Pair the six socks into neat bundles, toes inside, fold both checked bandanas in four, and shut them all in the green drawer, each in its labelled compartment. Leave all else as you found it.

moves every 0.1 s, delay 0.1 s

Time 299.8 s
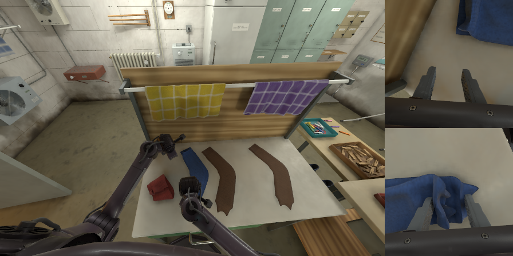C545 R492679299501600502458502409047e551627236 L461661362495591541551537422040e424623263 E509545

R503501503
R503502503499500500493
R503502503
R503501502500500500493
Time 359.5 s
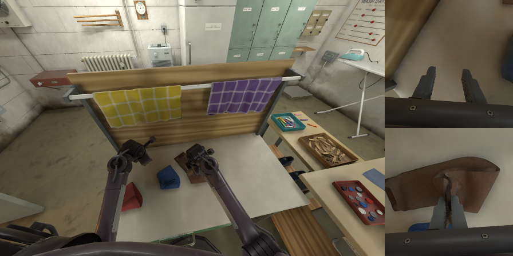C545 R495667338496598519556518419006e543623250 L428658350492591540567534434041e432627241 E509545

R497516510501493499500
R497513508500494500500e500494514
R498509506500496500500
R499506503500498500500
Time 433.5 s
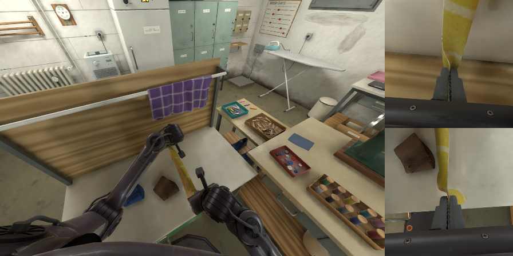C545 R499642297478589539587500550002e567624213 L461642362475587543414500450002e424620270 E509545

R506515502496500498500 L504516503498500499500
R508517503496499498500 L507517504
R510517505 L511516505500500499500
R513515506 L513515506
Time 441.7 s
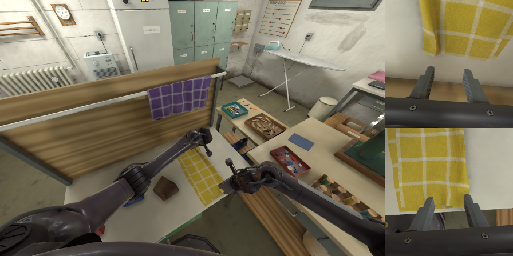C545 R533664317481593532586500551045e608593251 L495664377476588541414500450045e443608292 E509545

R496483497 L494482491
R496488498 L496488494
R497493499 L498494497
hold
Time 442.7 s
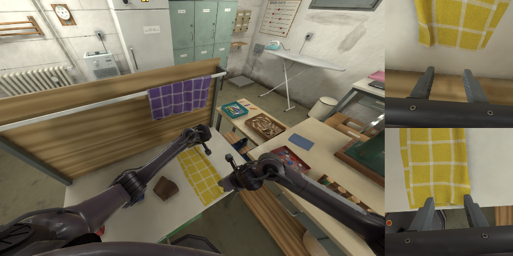C545 R531656316481593532586500551045e608592254 L492656373476588540414499449045e440610289 E509545

hold
hold
R499500501500499499505 L499500498500499499505
R499501503500497499500 L500501497499497498500
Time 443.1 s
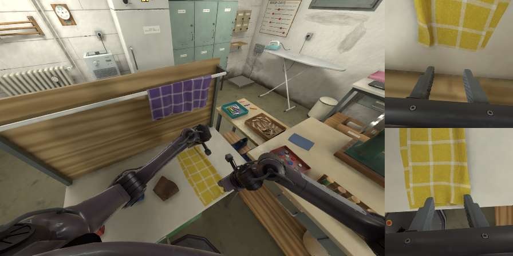C545 R531656316481593532586500551045e608592253 L492656373476588540414500449045e440610289 E509545

R499503507499494498500 L501503495498494497500
R499505511498492497500 L501504494497492496500
R499506514497490496500 L502506493497490495500
R499507515497488495500e488498523 L502507491496488494500
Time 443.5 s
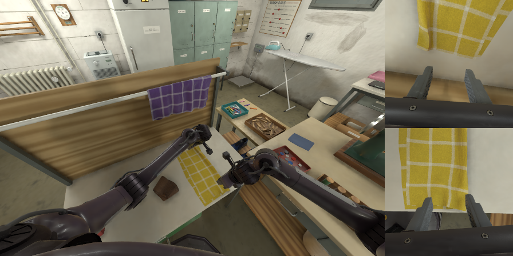C545 R531658321481594528581498559050e605593257 L493658371477591535419502441050e442611288 E509545

R499507516497488495500 L502508491496488494500
R500507517497488495500 L503507491496488494500
R500507516497488495500e486493524 L503506491496488494500
R499507516497488495500e486489525 L502507491496488494500
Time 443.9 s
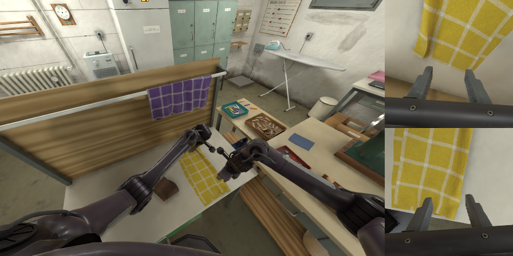C545 R531661328484597520568496573050e600592266 L494661368480595525432505427050e446613285 E509545

R500506517497488495500e484490524 L502508491496488494500
R500507517497488495500e483489524 L503507491496488494500
R500507517497488495500e482487525 L503507491496488494500
R500506517497488495500e480489523 L503507491496488494500
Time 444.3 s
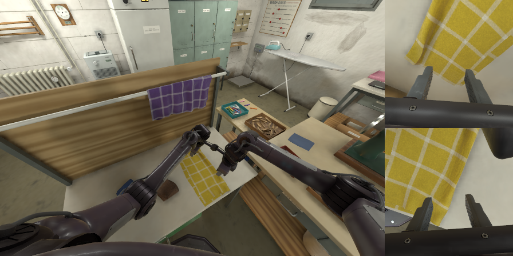C545 R531665336488598513553496585050e594587276 L496665364485598516447505415050e450614283 E509545

R500506516497488496500 L503507491496488494500
R500507516497488496500 L504506492496489494500
R500507516497488495500 L503506492496488494500
R500506517497489495500 L503507492496488494500
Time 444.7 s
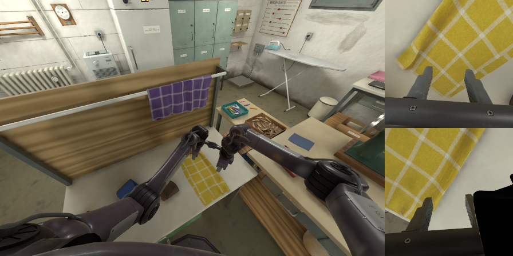C545 R532668344493600506536497593050e585584284 L498668361492599507464504407050e453615280 E509545

R500505515497490495500 L502506492496490495500
R500504512498491496500 L503504493497492496500
R500503508499493497500 L502503495498493497500
R501502504499496498500 L501502496499496498500
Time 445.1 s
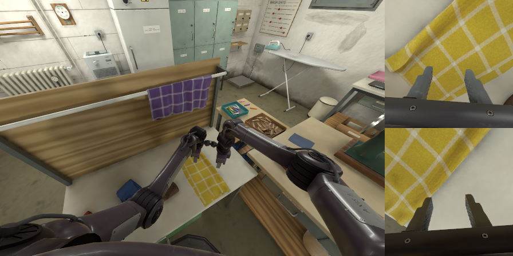C545 R532671350499600501522499598050e574581291 L500671358499600501478501402050e456616277 E509545

R500500501 L500500498500498499500
L500499499
hold
hold
hold
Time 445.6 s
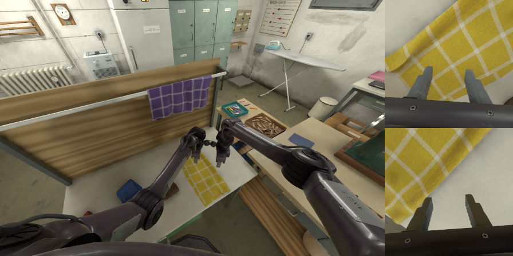C545 R532671351500600500519500598050e571580292 L500671358500600501481501402050e457616277 E509545

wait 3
B501498503
B503491512
R500500498 B506481524
B510471537
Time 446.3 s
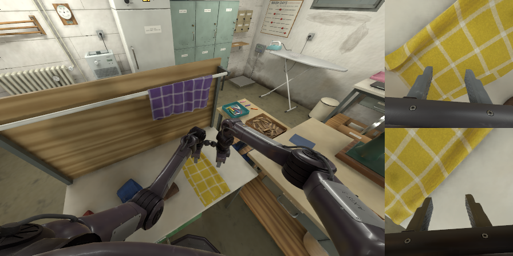C545 R533671351500600500519500598050e572580293 L500671358500600501481501402050e458616277 E509545

R503500499 B514463548
B517456557
B519451564
B520447570
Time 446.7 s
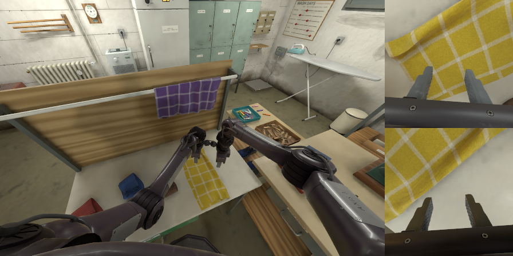C545 R533671351500600500519500598050e571581293 L500671358500600501481501402050e457616277 E509545

B522445575
B523444576
B522445574
B521447570
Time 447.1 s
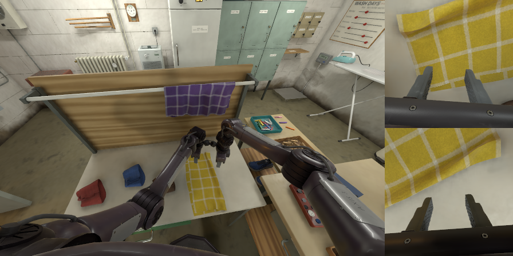C545 R532671351500600500519500598050e571581293 L500671358500600501481501402050e457616277 E509545

B519451565
B517456558
B513463548
B510472537
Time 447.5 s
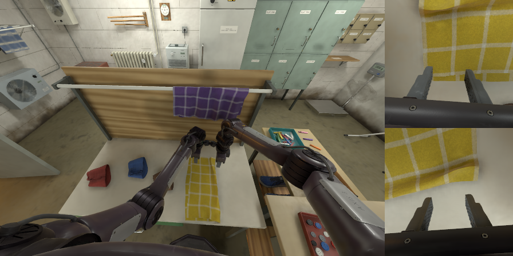C545 R532672351500600500519500598050e570580292 L499671358500600501481501402050e456616277 E509545

B507481526
B503490513
hold
hold
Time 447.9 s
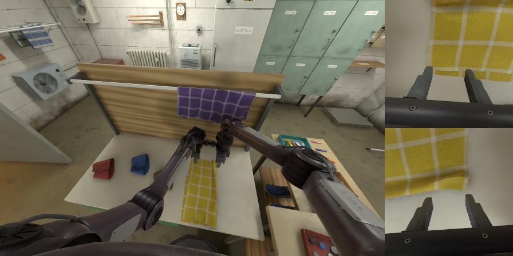C545 R531671351500600500519500598050e570580292 L499671357500600501481501402050e456616276 E509545

hold
hold
hold
R500501500500500500493 L500501500500500500493
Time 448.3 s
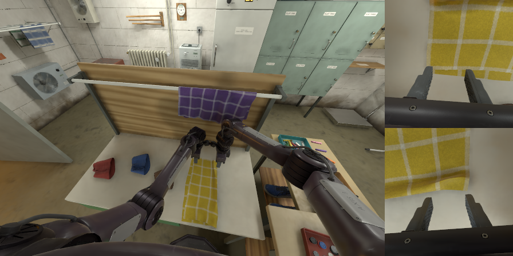C545 R532671351500600500519500598050e572581292 L500671358500600501481501402050e457616277 E509545

R499503500 L499504500
R498507500 L498507501
R498510501500499500500 L497510502
R498512503 L497512502500500500495
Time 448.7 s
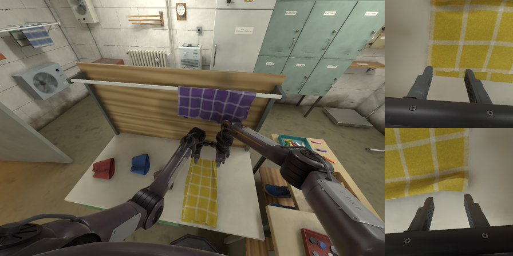C545 R532673352500600500519500598043e570581292 L499673358500600501481501402048e457616277 E509545

R498513503 L497513502
R498512502 L498512502
R499510500 L499511501
R499509499 L499509500
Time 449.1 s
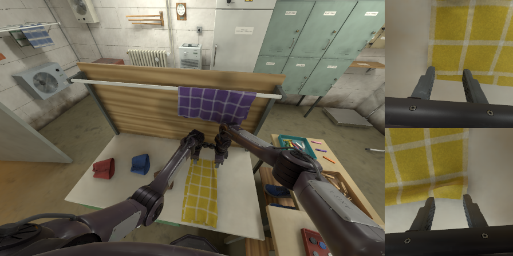C545 R531679353500600500519500598043e564583293 L499679359500600500481500402043e457615279 E509545

R499508499 L499508499
R500507499 L500507499
R500506499 L500506499
R499504498 L500503499
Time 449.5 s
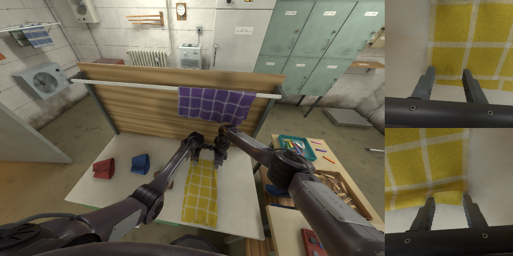C545 R531683354500600500519500598043e561584293 L499683360500600500481500402043e457614280 E509545

R500501498500500500497 L499502499
R500499498500500500496
R500499498500500500508
hold
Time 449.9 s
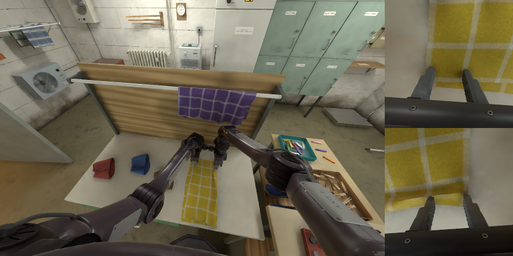C545 R531685354500600500519500598043e560585293 L499685360500600500481500402043e457614280 E509545

hold
hold
hold
hold
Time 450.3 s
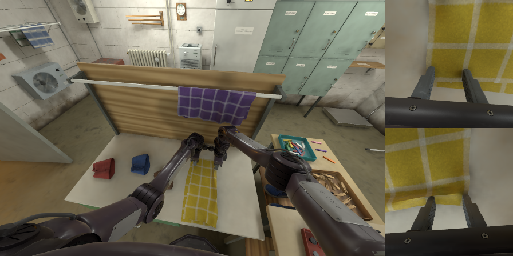C545 R531685354500600500518500598041e560585293 L499685360500600500481500402043e457614280 E509545

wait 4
R500498497
hold
hold
hold
R500499498 L500500499
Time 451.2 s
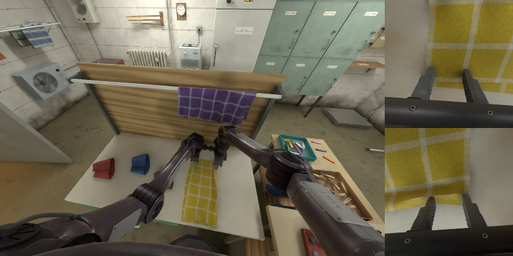C545 R531685354500600500518500598041e560585293 L499685360500600500481500402043e457614280 E509545

R500500498 L500501499
R500501498 L500502499
L499503498
R499500498 L499503498
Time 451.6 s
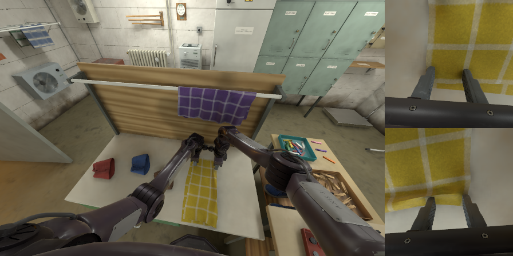C545 R531685354500600500519500598041e560585293 L499686360500600500481500402043e457614280 E509545

R499501498 L499504498499499500497
L499504498499499500509
L499503498500500500490
R500500499
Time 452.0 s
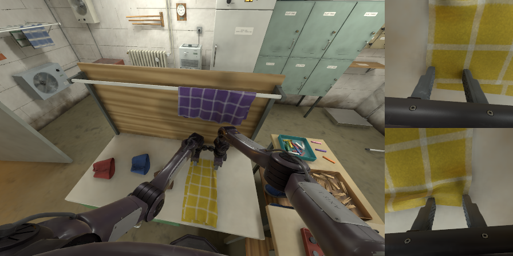C545 R531686354500600500518500598041e559585293 L499686361500600500482500402043e457613282 E509545

hold
hold
L499503498500500500505
hold
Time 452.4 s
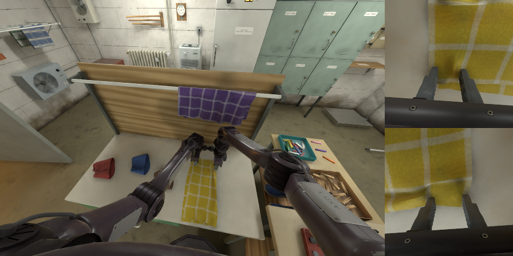C545 R531686354500600500518500598041e559585293 L499686361500600500482500402033e457614281 E509545

hold
hold
R500500498
hold
R500501498
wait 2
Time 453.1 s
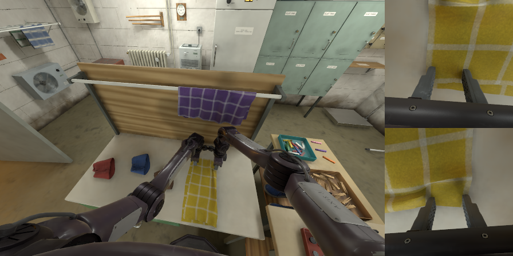C545 R531686354500600500518500598041e559585293 L499686361500600501482501402041e457614282 E509545

R500502498
hold
R500501498
hold
R500501498500500500500
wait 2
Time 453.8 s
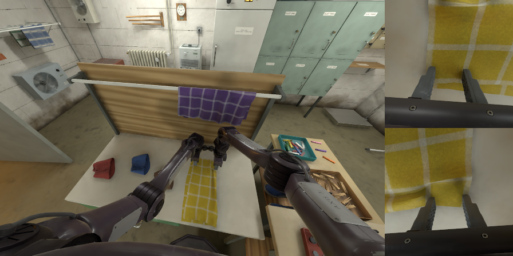C545 R531686354500600500518500598041e559585293 L499686361500600501482501402041e457613282 E509545

hold
R500501498500500500493 L499504497499500500493
R500501496 L498503495
R499502495 L498503494
R499502494499500500504 L498504493500500500504
R500502493499500500493 L498504493500500500493
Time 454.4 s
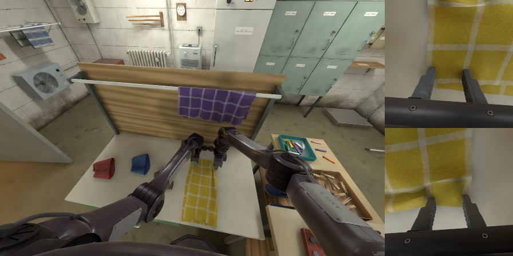C545 R531686354500600501519499598035e560586293 L499686360500600500482500402036e457614281 E509545

R500502492 L497503493
R500502493 L497503493
R499502493499500500493 L498504494
R499502493499500500493 L498504494500500501493
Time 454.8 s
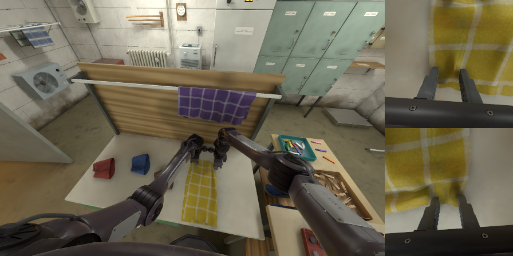C545 R530686352500600500519500598028e562586292 L498686358500600500482501402029e456615279 E509545

R499502493500500500493 L498503494
R499503493500500500493 L498503494499500500493
R500503493499500500493 L497504493
R500502493499500499494 L498504494499500500494
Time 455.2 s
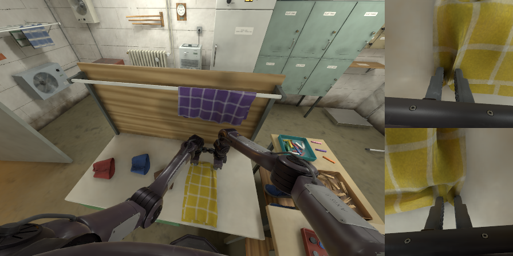C545 R530686351500600501519499598015e564587292 L498686357500600501481501402016e456616278 E509545

R500502495499500499495 L498504495
R500503497499500500497 L498503496500500500497
R500502497500500500497
R500502496500499500500 L498504498499499500497
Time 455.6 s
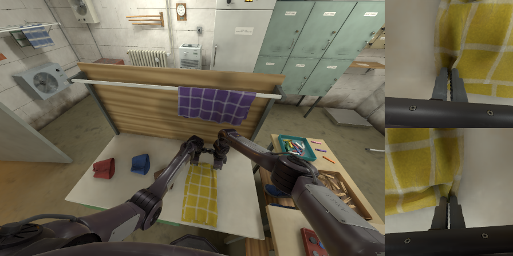C545 R530686350500600500519500598003e565587291 L498686356500600501481501402004e455617277 E509545

hold
R500502498499500500500
R500502498499500500497
hold
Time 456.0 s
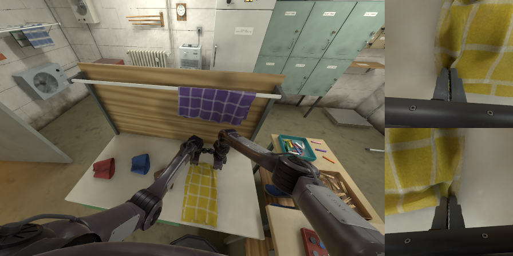C545 R530686350500600500518500598002e565587292 L498686356500600500482501402002e455617277 E509545

L498503497500500501504
R500501497500500500504 L498502497
R500499497 L498501497499500500500
R500496497 L498498496
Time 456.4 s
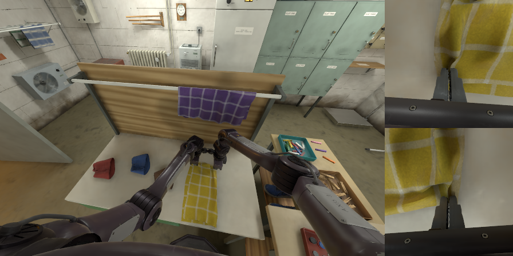C545 R530686349500600500518500598002e565587291 L498686356500600501482501402002e455617277 E509545

R500493497 L498494496
R500490496500500499500 L499491496
R499488495 L499489495
R499486494 L499487494501500501500
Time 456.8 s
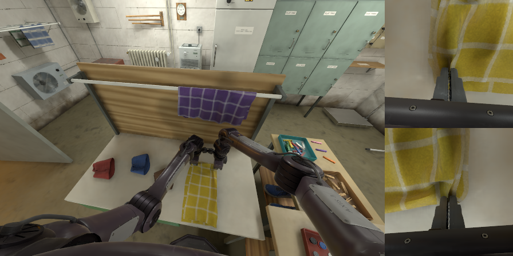C545 R530684348500600500518500598002e567586291 L498684355500600500482500402002e455618275 E509545

R499485493501500500500 L499485493
R499485492502500500500 L499485491501500500500
R499484490502500499500 L498484490502500499500
R499484489502500499500 L498484489502500499500
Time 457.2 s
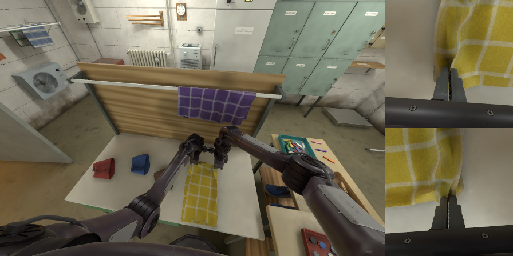C545 R530678346500600502518498598002e573585290 L497678352499600501482501402002e454619272 E509545

R498484489502500500500 L498484489502500500500
R498485488503500500500e512492499 L497486488503500500500
R498486487503500500500e512488500 L497487486503500500500
R497487485503499500500e512487500 L498487484503500500500
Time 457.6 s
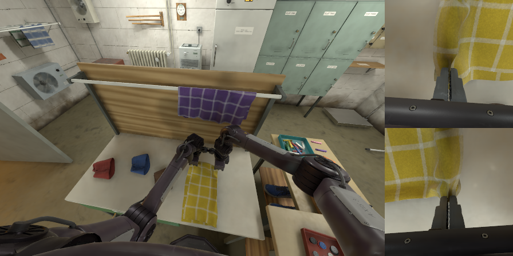C545 R529671342501600506518494598002e579583288 L497671348500600505482505402002e451622266 E509545

R497488483503499499500e511487500 L498488484503499499500
R497489483503499499500e510487500 L497489483503499499500
R498489484503500500500e509487500 L497489482503499500500
R497490483503500500500e507486501 L497490482503499500500
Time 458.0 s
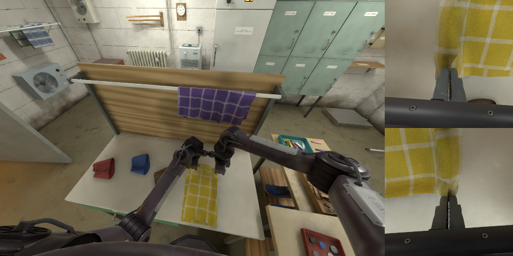C545 R528666335502599511517489598002e585577288 L496666341501599510483510402002e447625259 E509545

R497491482503499499500e506487501 L497492482503500499500
R497493481502499499500e506492499 L497493481503500499500
R497495480502499499500 L496495480503499500500
R497496480503499499500 L497496480502499500500
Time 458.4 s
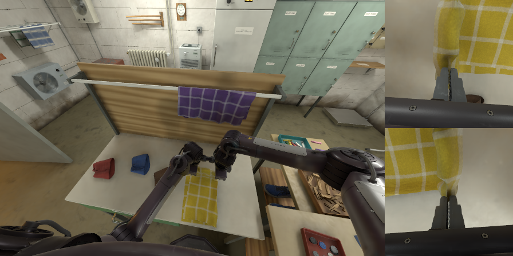C545 R527662329502599515516485598002e589572288 L495663334502599514483514402002e442627253 E509545

R497497481503499500500e504494499 L497497481502499499500
R497497483502500500500e503489502 L497497482502499499500
R498497486502500500500e501493501 L497498485502500500500
R498498489 L498498489502500500500
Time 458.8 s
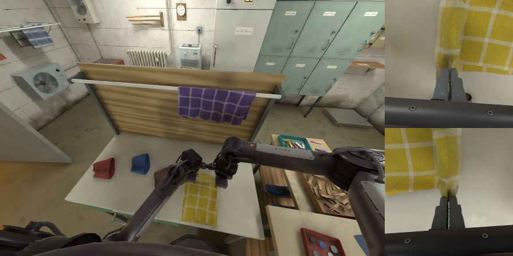C545 R526660320503598519515481597002e591569287 L494661325502598519485519403002e436627247 E509545

R499499493 L499499493
hold
hold
R499499499501500499500
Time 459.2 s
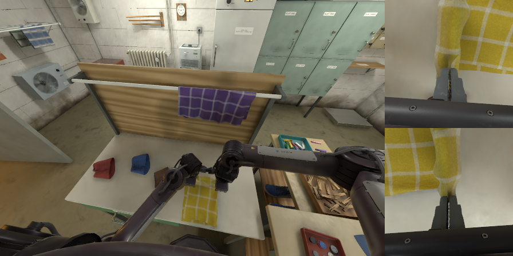C545 R526660317503598520515480597002e592569287 L493660322502598520485520403002e433627246 E509545

hold
hold
hold
hold
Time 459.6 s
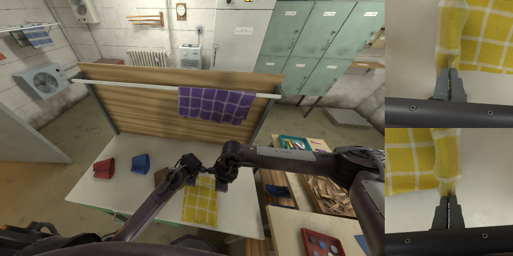C545 R526660317503598521515479597002e591569287 L493660322502598520485520403002e433627246 E509545

hold
R499500497 L499500497
R499501494501499500500 L499501494501500499500
R498503490502499500500 L499502490503499499500
R498504488503499499500 L498503487503499499500
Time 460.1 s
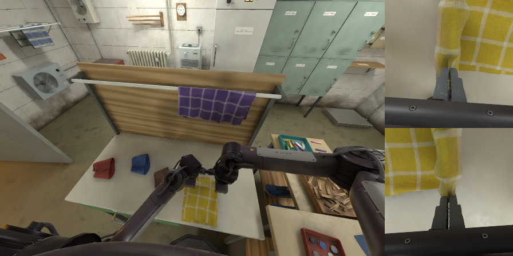C545 R525661315503598521514478597002e591569287 L493661321503598521486521403002e432627245 E509545

R497505485504499499500 L497505484504500499500
R496506483505499499500 L497506482504500499500
R497507482505499499500 L497507482504499499500
R497508484504499499500 L498508484504499499500
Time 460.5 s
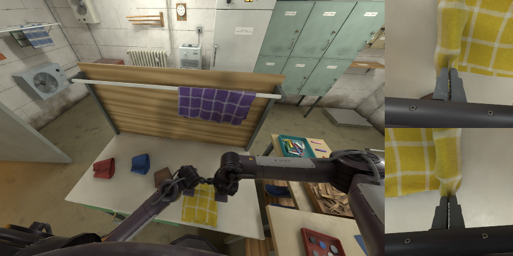C545 R524663309504596528512472595002e591572286 L492663314504596527487527405002e422625243 E509545

R498510485504500500500 L499510486504500499500
R498511487504500500500 L499511487503500499500
R498512488503500499500 L498511486503500499500
R498512488503500499500 L498511487504500499500
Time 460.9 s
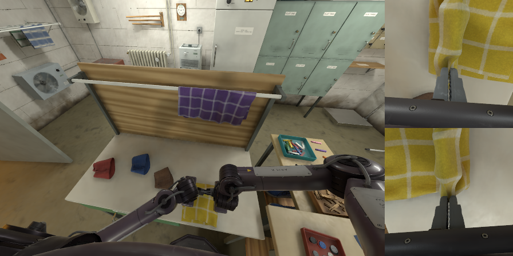C545 R524668303505594533512467594002e591576285 L492668308505595532488533406002e411622247 E509545

R498512488504500500500 L498512488504500499500
R498511490504500500500 L499512489503500500500
R499511491503500499500 L500511490502500500500
R500510492503500500500 L499511491502500499500
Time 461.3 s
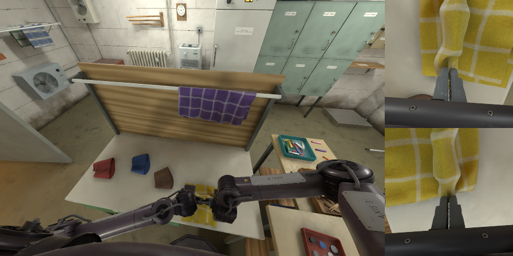C545 R523673299505592538512462592002e590580285 L491673303505593537488538408002e402616256 E509545

R499510493503500500500e497502501 L499511492502500499500
R499509493 L499510494503500500500
R499508494502500500500 L499508495
R500508495 L499507495501500500500
